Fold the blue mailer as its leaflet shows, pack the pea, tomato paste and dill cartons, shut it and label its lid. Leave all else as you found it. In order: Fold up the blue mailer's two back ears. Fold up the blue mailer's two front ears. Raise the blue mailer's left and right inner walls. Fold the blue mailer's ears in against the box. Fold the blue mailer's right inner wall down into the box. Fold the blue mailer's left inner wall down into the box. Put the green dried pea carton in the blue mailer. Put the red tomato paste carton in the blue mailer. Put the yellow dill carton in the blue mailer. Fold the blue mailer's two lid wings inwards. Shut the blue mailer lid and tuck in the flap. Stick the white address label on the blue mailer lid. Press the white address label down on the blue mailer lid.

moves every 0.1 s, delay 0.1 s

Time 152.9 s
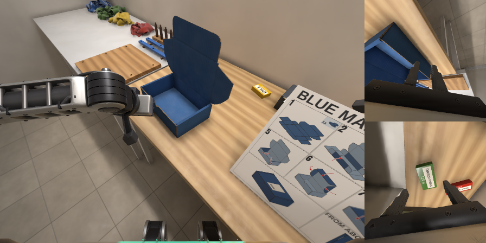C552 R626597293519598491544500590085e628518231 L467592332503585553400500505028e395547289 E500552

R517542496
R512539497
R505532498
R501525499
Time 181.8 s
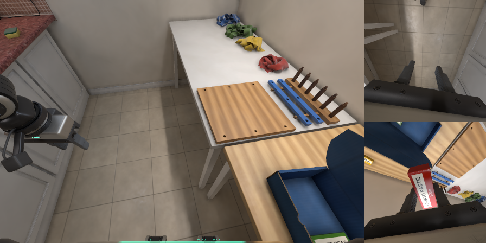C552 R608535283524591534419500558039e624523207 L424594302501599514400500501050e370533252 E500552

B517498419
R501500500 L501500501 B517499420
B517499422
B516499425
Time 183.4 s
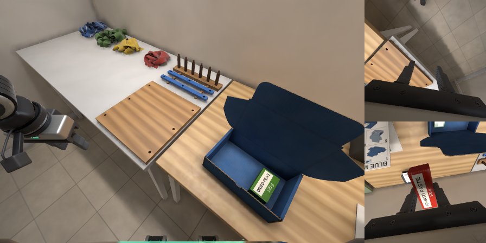C552 R607535283524591534419500558039e624523211 L424594302501599514400500501050e369533247 E500552

B501500497
B501500495
B501500494
B502500493
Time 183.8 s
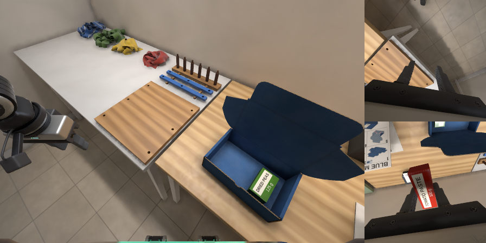C552 R607535283524591534419500558039e624523210 L424594302501599514400500501050e369533247 E500552

B502500491
B502500489
B502500488
B503500488
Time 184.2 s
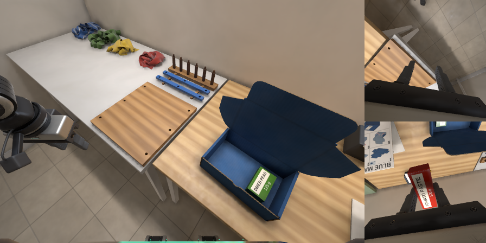C552 R607535283524591534419500558039e624523210 L424594302501599514400500501050e369533248 E500552

B503500487
B503500486
B503500485
B504500484
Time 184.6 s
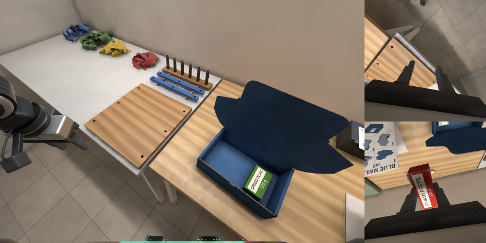C552 R607535283524591534419500558039e624523210 L424594302501599514400500501050e369533248 E500552

B504500483
B504500483
B503500483
B503500482
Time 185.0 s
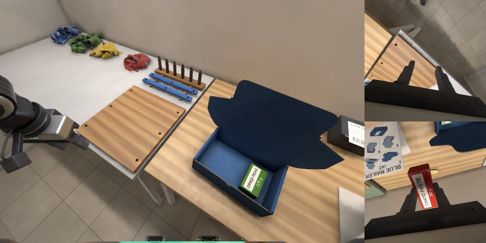C552 R607535283524591534419500558039e624523210 L424594302501599514400500501050e369533248 E500552

B504500482
B504500483
B504500483
B504500483
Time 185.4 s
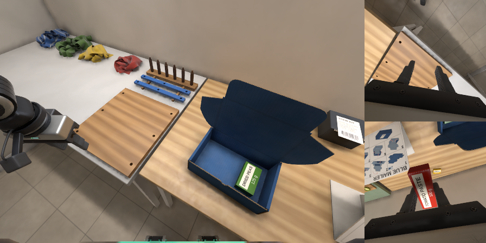C552 R607535283524591534419500558039e624523210 L424594302501599514400500501050e369533248 E500552

B503500484
B503500484
B503500485
B503500486
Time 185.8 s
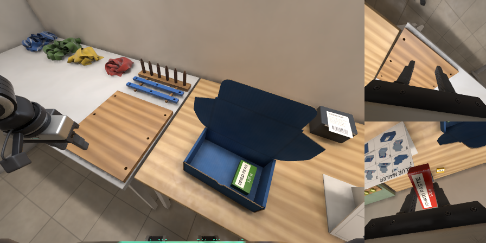C552 R607535283524591534419500558039e624523210 L424594302501599514400500501050e369533248 E500552

B503500487
B503500488
B502500489
B502500490
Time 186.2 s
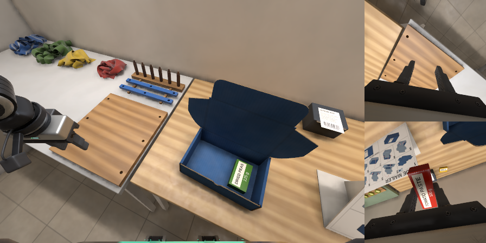C552 R607535283524591534419500558039e624523210 L424594302501599514400500501050e369533248 E500552

B502500492
B502500493
B501500495
B501500496
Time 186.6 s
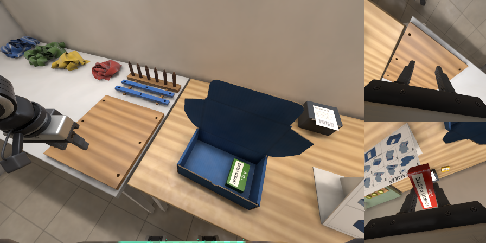C552 R607535283524591534419500558039e624523211 L424594302501599514400500501050e369533247 E500552

hold
hold
hold
hold
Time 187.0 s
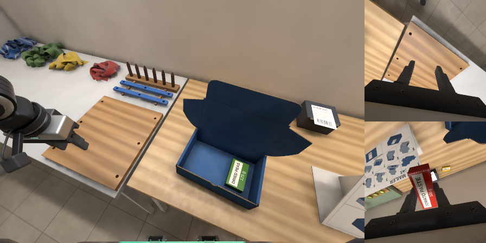C552 R607535283524591534419500558039e624523211 L424594302501599514400500501050e369533247 E500552

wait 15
R487504500497499504500e500493503
R473510500494498507500e501487505
R461514500492498510500e502485513
R453517500491497513500e506494525
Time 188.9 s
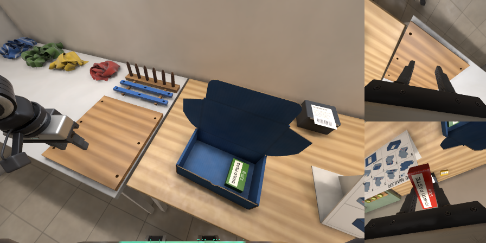C552 R600537283517594529418497557039e625518214 L424594302501599514400500501050e369533247 E500552

R450519500490497515500
R450518501489497515500
R450519502489495513500
R451520503490493510500
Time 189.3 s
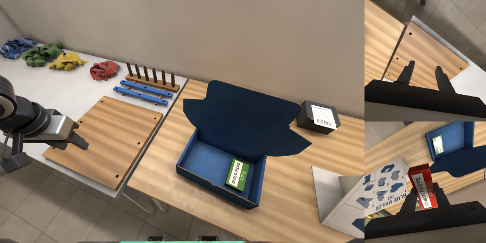C552 R578545284496599514417489554039e628525236 L424594302500599514400500501050e369533247 E500552

R452520505492489506500e489534575
R452521507493485502500e482521569
R453522507493483501500e477511560
R455523508493483500500e477505551
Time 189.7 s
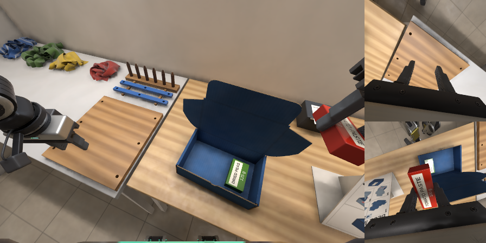C552 R557555286488599500409488539039e621536266 L424594302500599514400500501050e369533247 E500552

R460527509495484500500e478501540
R466532511497488499500e479504532
R472539512502497497500e480510525
R477544514508506495500e481517520
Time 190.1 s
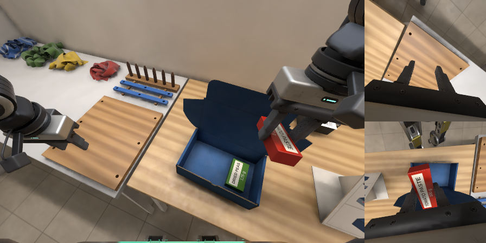C552 R541568290491599491403493522039e611538282 L424594302501599514400500501050e369533247 E500552

R483548514511511494500
R488550514511512494500
R490550514511511494500
R491549514511510494500
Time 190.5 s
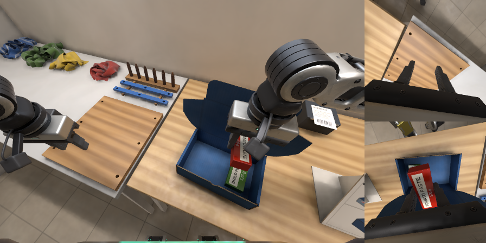C552 R534589296500600506406498535039e603548288 L424594302501599514400500501050e369533247 E500552

R493542513510509495500
R495532510507507496500
R497518505504504498500
hold
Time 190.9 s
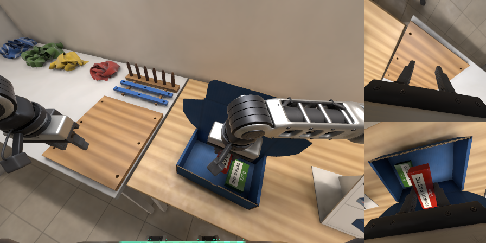C552 R530606301509598518411500545039e597557289 L424594302501599514400500501050e369533247 E500552

hold
hold
hold
hold
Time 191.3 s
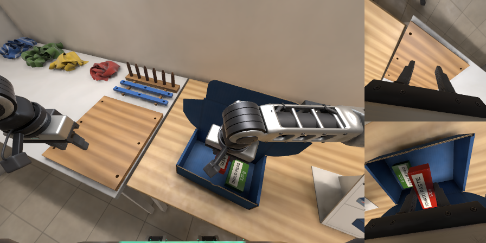C552 R530606301509598518411500546039e597557289 L424594302501599514400500501050e369533247 E500552

hold
R501499501
hold
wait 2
R501511502
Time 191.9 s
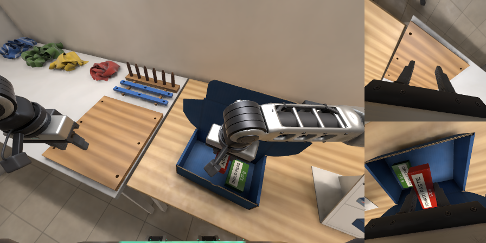C552 R531606301509598518411500546039e598557289 L424594302501599514400500501050e369533247 E500552

R502523504
R502534503e500510494
R501539501e499512494
R500535501e498512494
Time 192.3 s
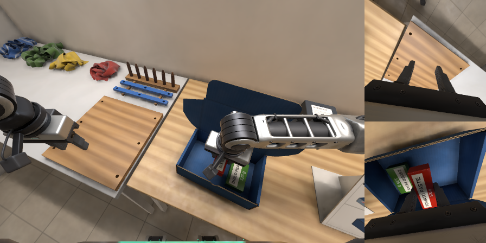C552 R531620302509598518411500546039e598561286 L424594302501599514400500501050e369533247 E500552

R500527500
R500522500
R499520500
R500517499
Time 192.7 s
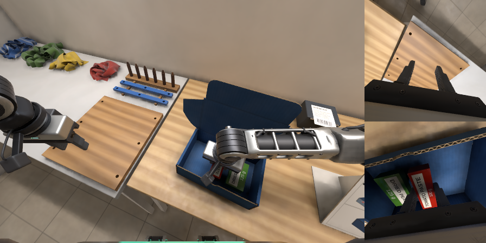C552 R531632302509598518411500546039e597565284 L424594302501599514400500501050e369533247 E500552

R500513500500500500513
R500507500
hold
hold
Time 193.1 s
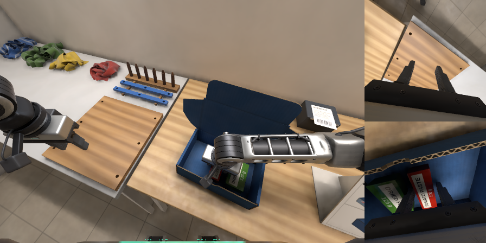C552 R531634302509598518411500546052e596567283 L424594302501599514400500501050e369533247 E500552

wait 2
R500486500
R500471500
R499458499e503483509
R500451497e502480511
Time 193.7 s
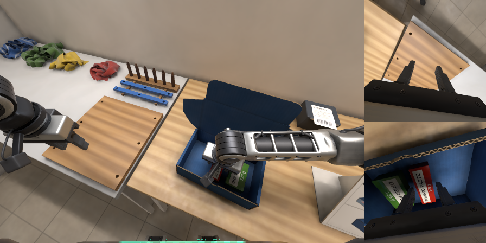C552 R531626302509598518411500546052e597563285 L424594302501599514400500501050e369533247 E500552

R502448496e503479510
R506449494498500500500e507478506
R518454492494500501500
R529459490491499503500
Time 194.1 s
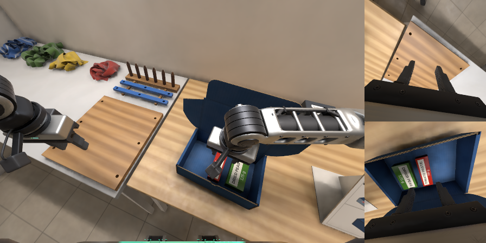C552 R533603300508598516411500546052e602553287 L424594302501599514400500501050e369533247 E500552

R535461489490499503500
R535461489490499503500
R535461489490499503500
R536462490490499503500
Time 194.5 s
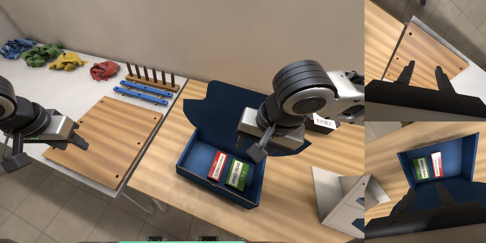C552 R548586295503600502410502544052e616541274 L424594302501599514400501501050e369533247 E500552

R538464492490499503500
R540467494491500503500
R539474497498503503500
R537480500507507503500
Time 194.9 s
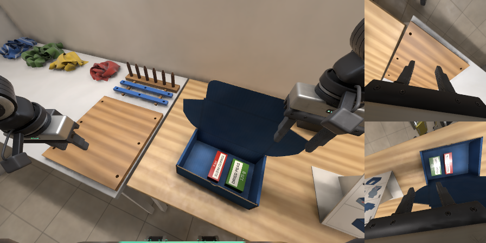C552 R564571292498599490410503543052e625532256 L424594302501599514400501501050e369533247 E500552

R536485502512510503500
R537489505513511503500
R536494509514511503500
R535497512514511502540e498491451
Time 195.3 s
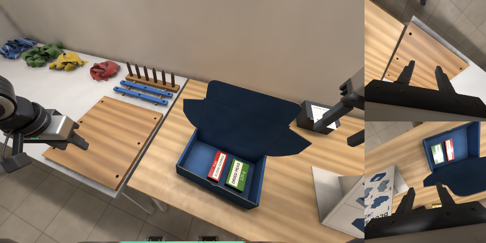C552 R581565293493599508418489556052e628526231 L424594302501599514400501501050e369533247 E500552

R532501516513510501540e496494465
R528506522511509500540e498498480
R523515531507506498513
R519523539502503495500
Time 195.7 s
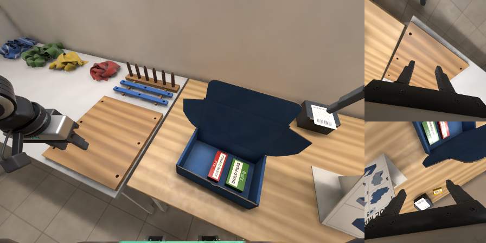C552 R594566301494596527426478564101e627524223 L424594302501599514400500501050e369533247 E500552

R513528543500502493500
R508530544500502493500
R506531543500501494500
R505531543500501494500
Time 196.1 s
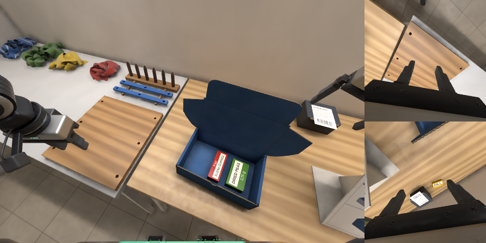C552 R600578320504596528426484566101e628530242 L424594302501599514400500501050e369533247 E500552

R505531544500502493500
R505532544500502493500
R505531544500502494500e486516540
R505531543500501494500
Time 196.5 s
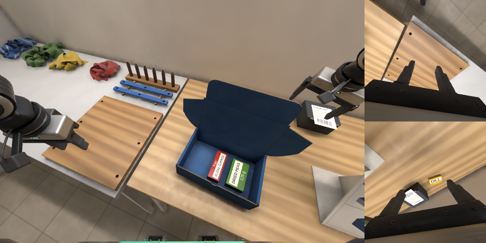C552 R603592339513595527427491568101e624538260 L424594302501599514400500501050e369533247 E500552

R505530544500501494500
R505531543500502494500
R504526537500502495500
R502520528500501496500
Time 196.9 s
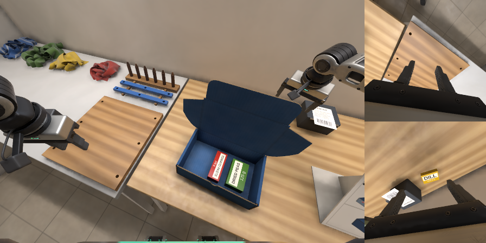C552 R606605357522594526428498569101e614546276 L424594302501599514400500501050e369533247 E500552

R500511515
hold
hold
R500500500
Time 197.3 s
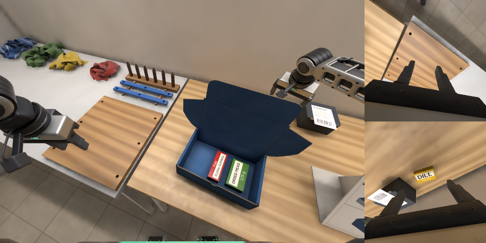C552 R606609363525594526428500570101e611547280 L424594302501599514400500501050e369533247 E500552

R501502501
R505511506500498500500
R510522510500496500500
R514533514500495500500
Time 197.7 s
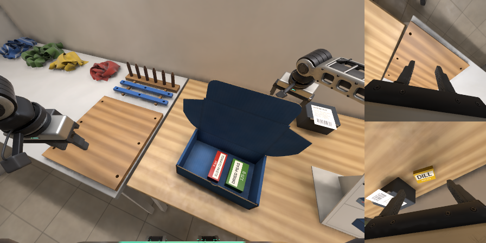C552 R608612364524593526427500568101e609549281 L424594302501599514400500501050e369533247 E500552

R515539515500495500500
R510537510500496500500
R504531505
R501524502e489508506
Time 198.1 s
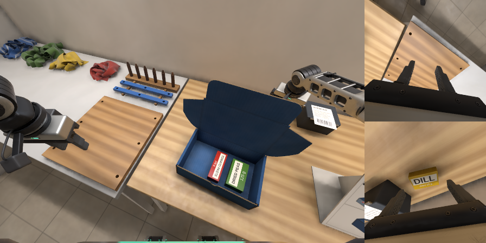C552 R613628369522594527423500564101e602556286 L424594302501599514400500501050e369533247 E500552

R500518500
R500509500
hold
hold
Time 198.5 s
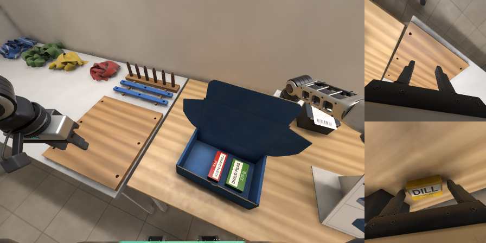C552 R613635369522594527423500564101e599558287 L424594302501599514400500501050e369533247 E500552

R500500500500500500497
R500500500
hold
R500500500500500500497
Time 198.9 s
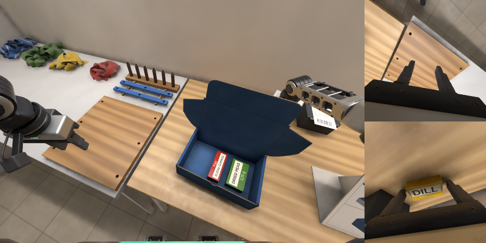C552 R613635369522594527423500564098e599558287 L424594302501599514400500501050e369533247 E500552

hold
R500500500500500500497
hold
R500500500500500500497
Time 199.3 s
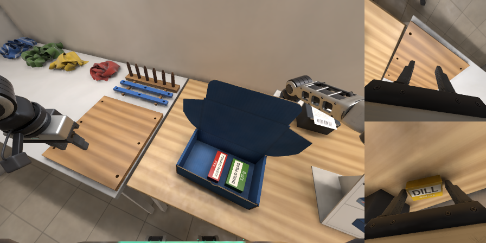C552 R613635369522594527423500564092e599558287 L424594302501599514400500501050e369533247 E500552

hold
R500500500500500500497
hold
R500500500500500500497
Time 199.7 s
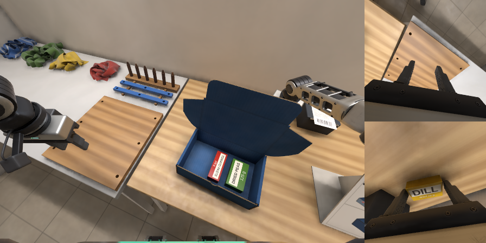C552 R613635369522594527423500564086e600558287 L424594302501599514400500501050e369533247 E500552

hold
R500500500500500500497
hold
R500500500500500500497
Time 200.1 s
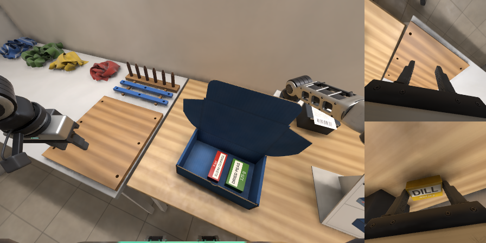C552 R613635369522594527423500564080e600558287 L424594302501599514400500501050e369533247 E500552

hold
R500500500500500500497
hold
R500500500500500500497
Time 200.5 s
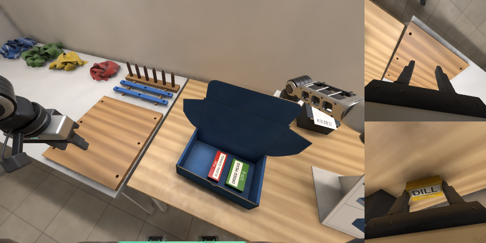C552 R613635369522594527423500564074e600558287 L424594302501599514400500501050e369533247 E500552

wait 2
R500498500
R500490500
R500481501
R500473500
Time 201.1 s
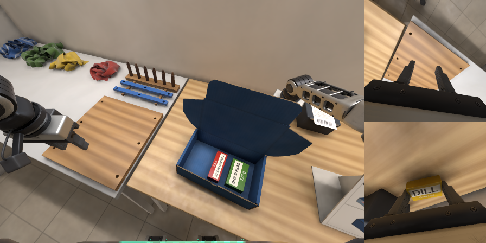C552 R613632369522594527423500563074e601556286 L424594302501599514400500501050e369533247 E500552

R500468500
R500464500
R500465500
R500470500
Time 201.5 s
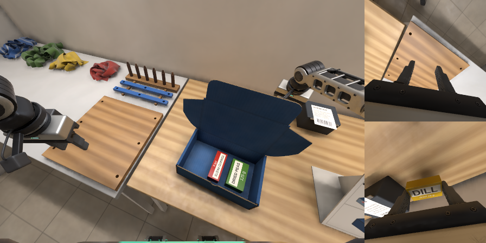C552 R613617369523593528423500564074e606550284 L424594302501599514400500501050e369533247 E500552

R500478500
R500489500
R500496500
Re501496500
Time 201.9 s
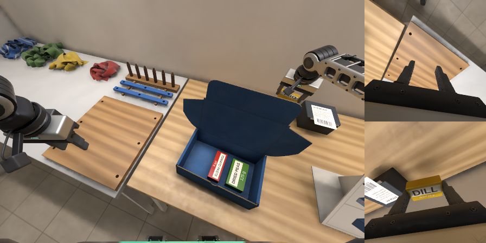C552 R613609369522594527423500563074e608548283 L424594302501599514400500501050e369533247 E500552

hold
hold
R498493489501497500500
R495485477502494501500
